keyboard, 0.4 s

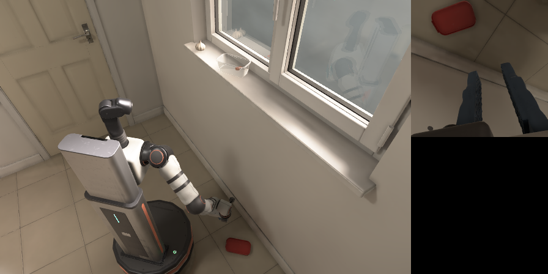R 39 1454 757, 4 98 20, -97 0 22, 30. Camera 1833, -4 71 70, 100 6 0

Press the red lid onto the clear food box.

> f14 w1
